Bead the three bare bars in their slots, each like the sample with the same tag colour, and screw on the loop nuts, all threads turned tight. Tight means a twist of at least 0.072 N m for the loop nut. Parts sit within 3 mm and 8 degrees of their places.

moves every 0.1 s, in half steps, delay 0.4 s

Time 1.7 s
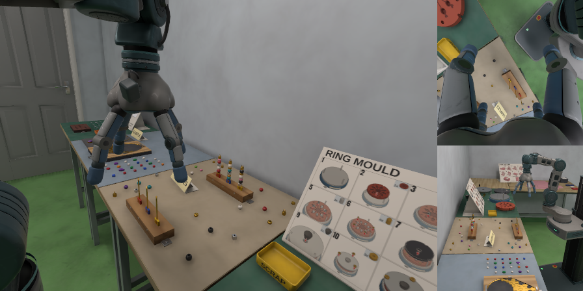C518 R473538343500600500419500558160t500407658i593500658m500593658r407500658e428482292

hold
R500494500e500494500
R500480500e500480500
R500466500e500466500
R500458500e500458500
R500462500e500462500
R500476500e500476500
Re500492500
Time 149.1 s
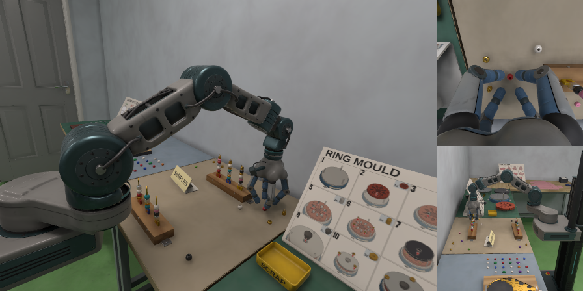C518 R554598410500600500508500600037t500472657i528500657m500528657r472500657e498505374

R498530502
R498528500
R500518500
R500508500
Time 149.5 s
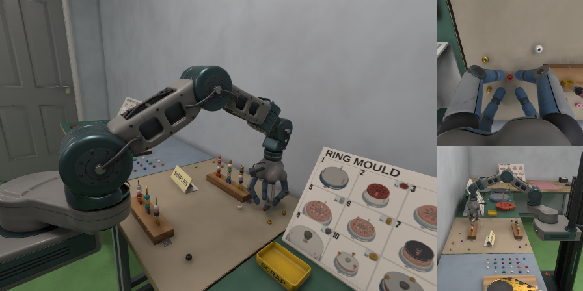C518 R554599410500600500508500600037t500472657i528500657m500528657r472500657e498505374

hold
hold
Rt500504500i495500500m500495500r504500500
hold
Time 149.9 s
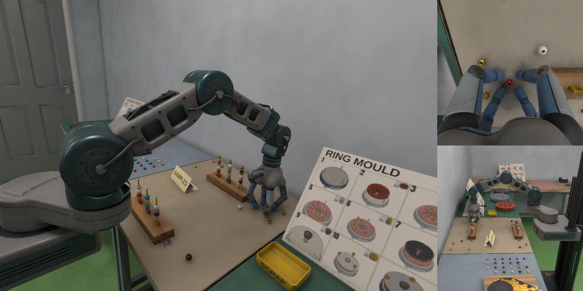C518 R554604410500600500508500600037t500472657i528500657m500528657r472500657e500507375

Rt500504500m500495500r504500500
Rt500504500i495500500m500495500r504500500
Rt500504500i495500500m500495500r504500500
Rt500504500i495500500m500495500r504500500
Rt500504500i495500500m500495500r504500500
Rt500504500i495500500m500495500r504500500
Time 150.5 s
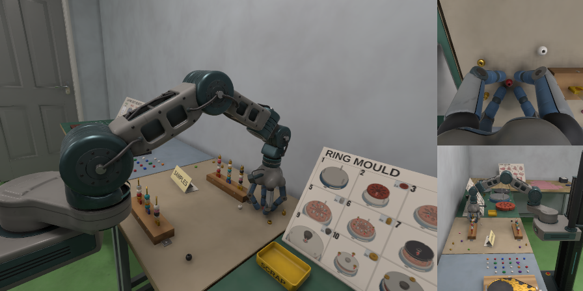C518 R554604410500600500508500600028t500476657i523500657m500523657r476500657e500507375

Rt500504500i495500500m500495500r504500500
Rt500504500i495500500m500495500r505500500
Rt500504500i495500500m500495500r505500500
Rt500501500i498500499m500498499r501500500
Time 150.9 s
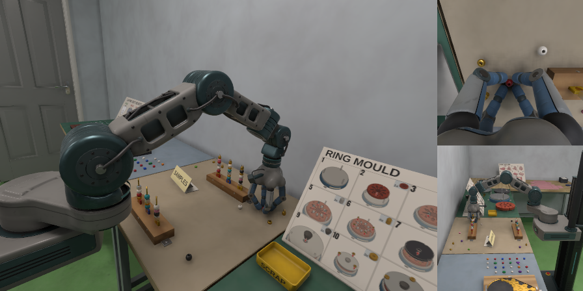C518 R554604410500600500508500600019t500480657i518500657m500518657r480500657e500507375

Rt500503498i494500496m500493496r505500497
Rt500504497r506500496
R500502500
Rt500503498
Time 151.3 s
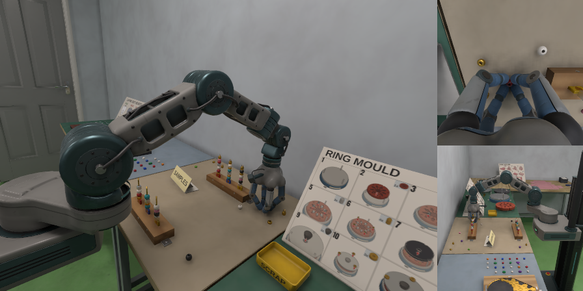C518 R554604410500600500508500600012t500484658i514500658m500515659r483500658e499507375

hold
Rr505500498
hold
R500498500
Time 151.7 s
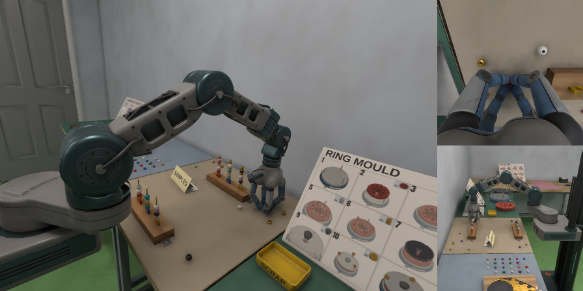C518 R554604410500600500508500600011t500484657i514500657m500514657r484500657e500507375

R500482500
R496466500
R484462497
R466466496
R440468495
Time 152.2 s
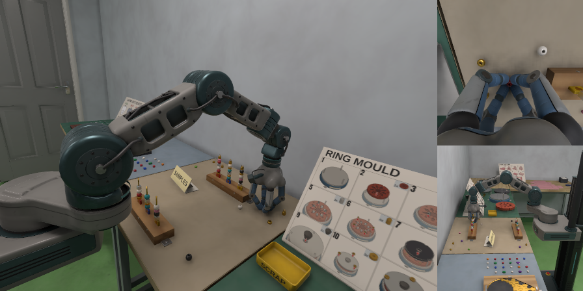C518 R554604410500600500508500600011t500484657i514500657m500514657r484500657e500507375

R418468494
R404468493
R398468493
R396470491
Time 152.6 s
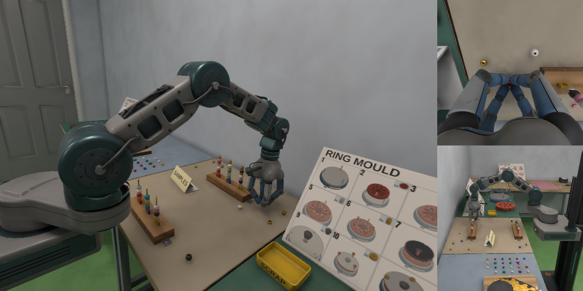C518 R550597410500600500508500600011t500484657i514500657m500514657r484500657e496502373

R396472491
R396472493
R396472493
R396474493e440474461
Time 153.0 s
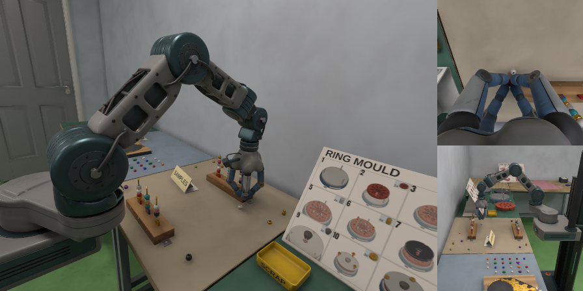C518 R531591408501600500508500600011t500484657i514500657m500514657r484500657e483490367

R396474491
R396474491
R396476493
R396476493
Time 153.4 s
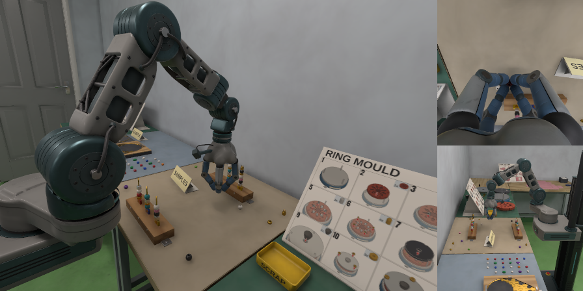C518 R506584406501600500508500600011t500484657i514500657m500514657r484500657e466479358

R394476493
R394478493
R394480493
R398480493
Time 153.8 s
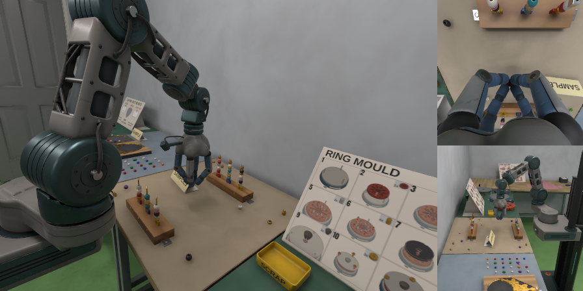C518 R484579404501600500508500600011t500484657i514500657m500514657r484500657e455474349

R406484494t500503499i495499498r506499497
R424490496
R444496497
R468502498
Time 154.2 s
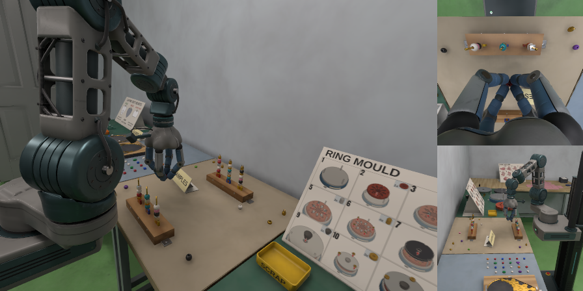C518 R462574403501600500508500600011t500484657i514500657m500514657r484500657e449472341

R486506499
hold
hold
hold
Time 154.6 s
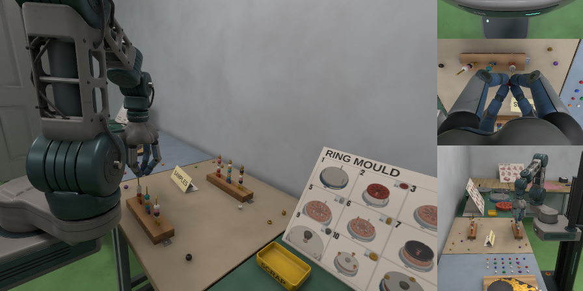C518 R449572402501600500508500600011t500484657i514500657m500514657r484500657e448472339

R500506500
R500512500
R500516502
R500516502
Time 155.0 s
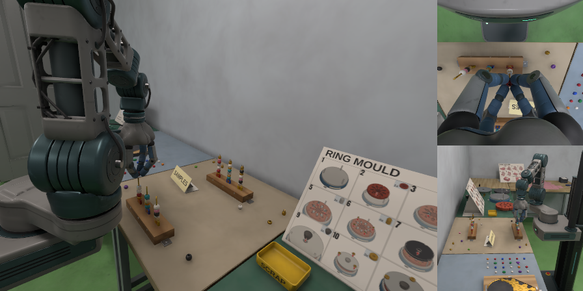C518 R447573402500600500508500600011t500484657i514500657m500514657r484500657e448472339

R500520500502500500500
R500524498
R500524498
R500520500
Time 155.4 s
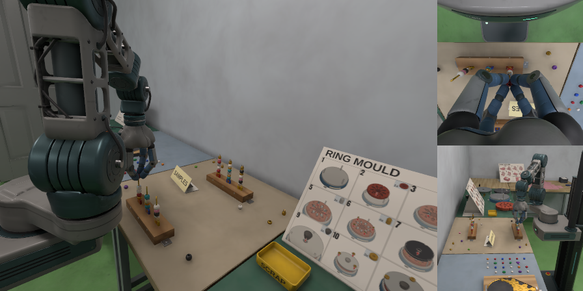C518 R447576402500600499508501600011t500484657i514500657m500514657r484500657e448472341

R500512502
hold
R500500500i495499497r505499497
Ri495499497r505499497
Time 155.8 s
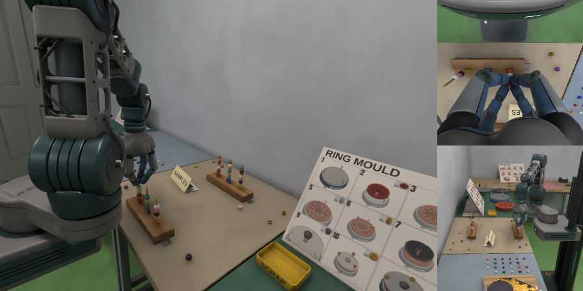C518 R447580402500600500508500600011t500484657i514500657m500514657r484500657e448472343

Ri496499498m500496498r504499498
R500502500t500501500i499500500m500499500r501500500
Rt500499500i501500500m500501500r499500500
R500500500t500497500i503500500m500503500r497500500
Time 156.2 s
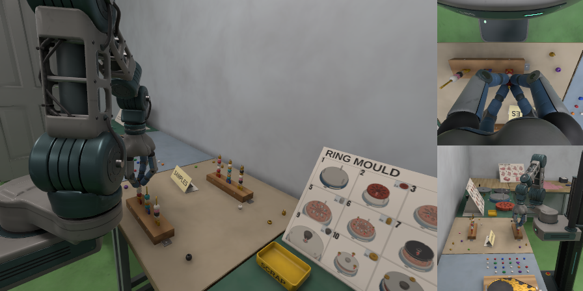C518 R447582402500600500508500600011t500484657i514500657m500514657r484500657e448472344

R500494500t500495500i505500500m500505500r495500500
R500476500t500488500i513500500m500514499r489500500
R502460500t500491500m500512499r491500500
R512458499m500508500
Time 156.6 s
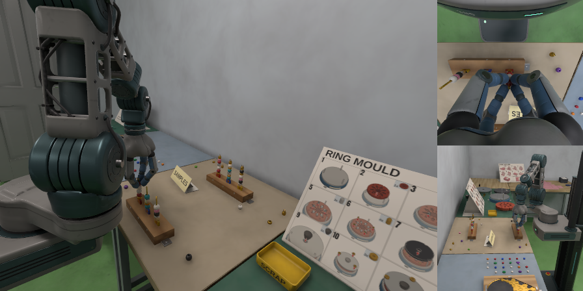C518 R447582402500600500508500600013t500483657i515500657m500515658r483500657e448472344

R526468497
R552484496i501500500
R578496494
R596506493
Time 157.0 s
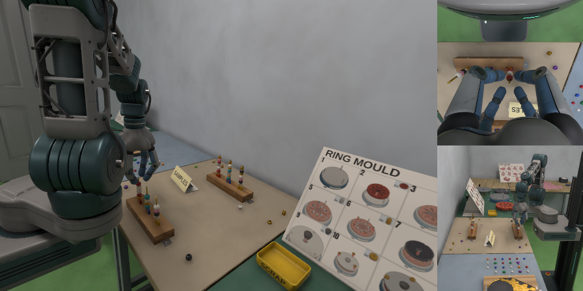C518 R447576402500600501508499600035t500473657i526500657m500526657r474500657e448472341

R605512491
R609516491
R609520491
R609520491
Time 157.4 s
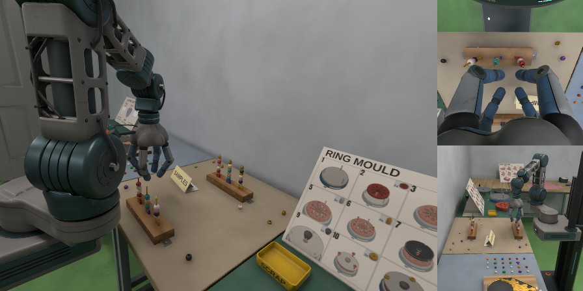C518 R460573401500600500508500600037t500472657i528500657m500528658r472500657e449472338

R608522493
R608522493e549524530
R608524493
R607524491
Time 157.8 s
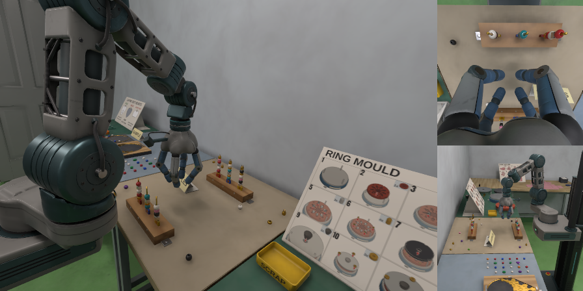C518 R483577399499600500507500600037t500472657i528500657m500528658r472500657e453473344

R606526493
R606528493
R606528493
R606528493
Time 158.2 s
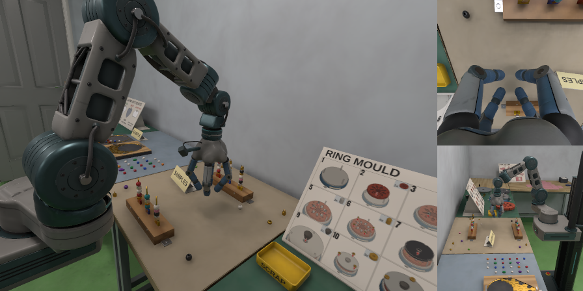C518 R506581397499600500508500600037t500472657i528500657m500528658r472500657e463477351

R606530495
R602532493
R594532494
R574530497
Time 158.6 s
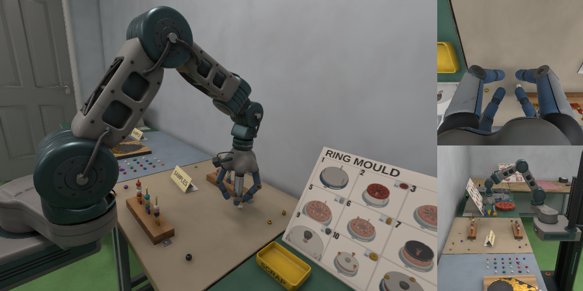C518 R529587395499600500508500600037t500472657i528500657m500528658r472500657e477484357

R550526500
R526520501
R508514502
R500508502e502510498
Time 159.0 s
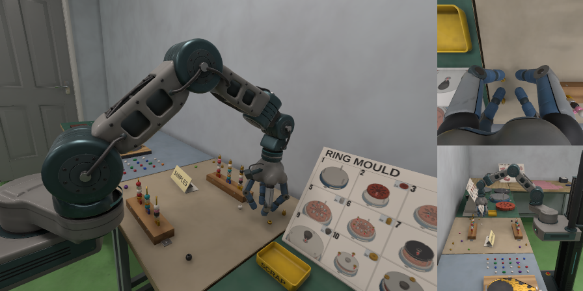C518 R549593393499600500508500600037t500472657i528500657m500528658r472500657e492495361

hold
R500500500500500500500
hold
hold
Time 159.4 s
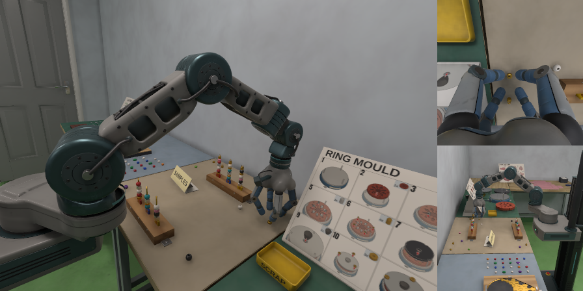C518 R554597393500600500508500600037t500472657i528500657m500528658r472500657e497500363

hold
R500512498t500505500i494500500m500494500r505500500
R500524498t500511500i488500500m500488500r511500500
R500530498t500511500i488500500
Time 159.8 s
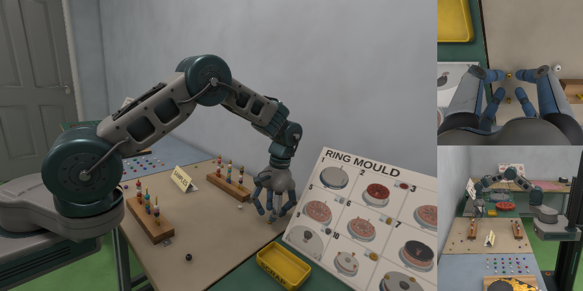C518 R554598393500600500507500600037t500472657i528500657m500528658r472500657e497501363

R500526500t500502499i496500498m500495498r504500499
R500518500t500510495i484500492m500483492r515500493
R500508502t500503499i495500498m500495498r504500498
Rt500511496i484500493m500484493r515500493
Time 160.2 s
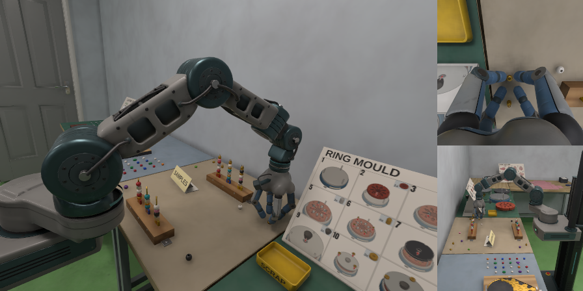C518 R555601393500600500507500600023t500479657i521500658m500521658r478500657e498502363

Rt500514492i478500486m500478485r522500486
R500500500t500517489i473500481m500473481r526500482
Rt500496502i504500502m500502501r496500502
Rt500498501i499500500m500498499r500500501
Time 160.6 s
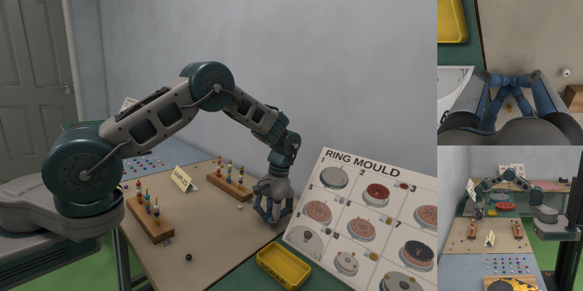C518 R554604393500600500508500600005t500487655i511500654m500511655r488500654e499503363

Rt500499501r501500500
R498500500i499500499m500499499r501500499
R492500504t500501500m500498499
R486500507t500500501i500500501m500501500r499500500
R490500508t500499501i500500501
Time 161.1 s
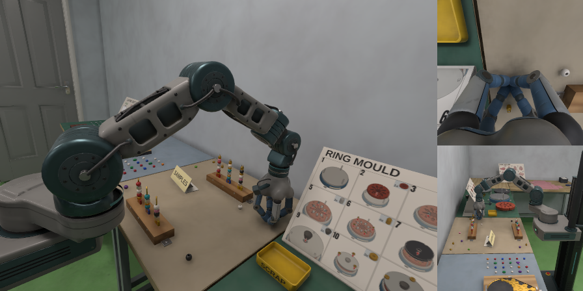C518 R554604393500600500507500600005t500487655i510500654m500511655r488500655e499503363

Ri500500501r499500501
Rm500499500
hold
Rm500499500
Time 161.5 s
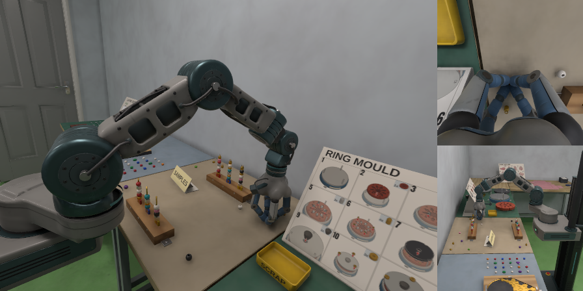C518 R552604394500600500507500600006t500487656i511500655m500511655r487500654e498503364

Rt500496501i504500501m500503501r497500501
R500498500t500491501i511500501m500510502r491500502
Rt500487501i515500501m500515502r487500502
R500494500r488500501
R500478500
R498456502
R496430508500500498500
